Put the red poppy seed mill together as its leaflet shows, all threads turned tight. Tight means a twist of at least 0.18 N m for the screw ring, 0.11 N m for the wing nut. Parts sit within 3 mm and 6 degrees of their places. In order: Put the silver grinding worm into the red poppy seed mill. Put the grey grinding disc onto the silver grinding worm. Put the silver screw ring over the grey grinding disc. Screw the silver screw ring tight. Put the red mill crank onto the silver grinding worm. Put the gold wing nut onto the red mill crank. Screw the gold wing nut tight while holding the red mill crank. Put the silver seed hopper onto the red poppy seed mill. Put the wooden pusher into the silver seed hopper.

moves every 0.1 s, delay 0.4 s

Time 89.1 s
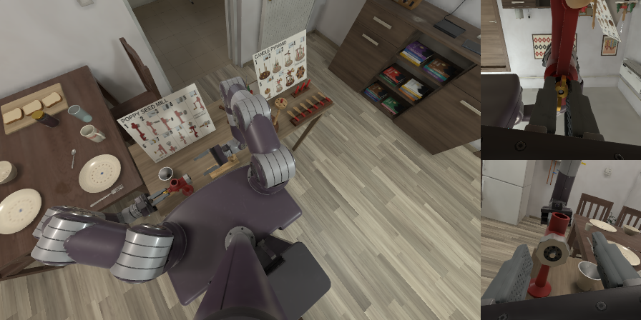C569 R452680303417501444450453573070e496614351 L415693279582500557446469578015e375626243

L501500500545499531500
L501500500545500532500
L502500500545500532500
L502500500546499531500
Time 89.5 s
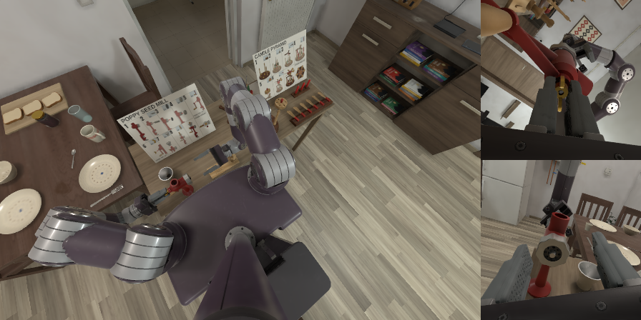C569 R453680303417501444450453573070e496614351 L415694279582500557477409535015e377626243

L502501500546499531500
L501501500545500531500
L501501500539500528500
L501500501523500516500
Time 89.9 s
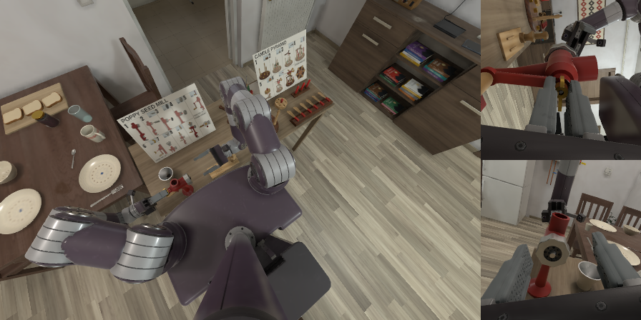C569 R453680303417501444450453573070e496614351 L415693279582501557522408469015e378626243

hold
hold
L501499500499500501510
hold
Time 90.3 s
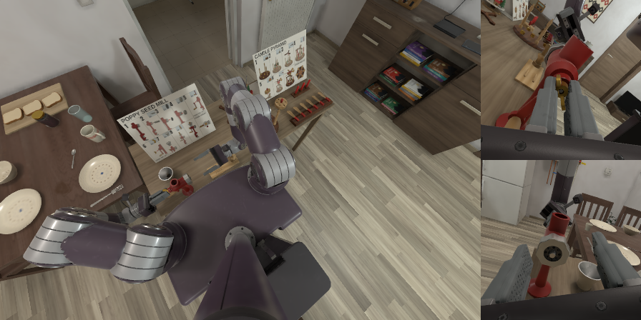C569 R452680303417501444450453573070e496614351 L415694279583500557552462424015e380627242

L501499500500500500500
R496500502504499502500 L497500497
R489501507509497504460 L491500492
R483502509512495506460 L489499491
